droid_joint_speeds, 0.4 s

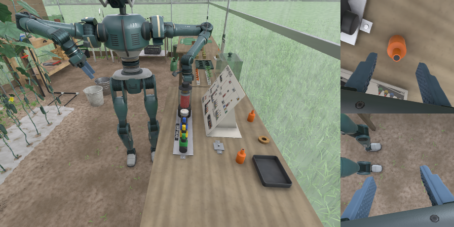R joints 123 59 -121 118 -57 64 -52, 381 -173 303, -6 43 -90, 99 16 1, 66. L joints 40 91 -72 129 -111 66 -49, 275 373 107, 0 1 -100, -100 4 0, 58. Torso joints 496. Base. Camera 1322 128 648, -82 10 -56, 13 99 -1

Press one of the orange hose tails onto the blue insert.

[0.00, 0.00, 0.00, 0.00, 0.00, 0.00, 0.00, 0.40, -0.12, -0.14, -0.09, -0.14, -0.18, -0.13, 0.05, 0.55, 0.000, 0.000, 0.000, 0.000]
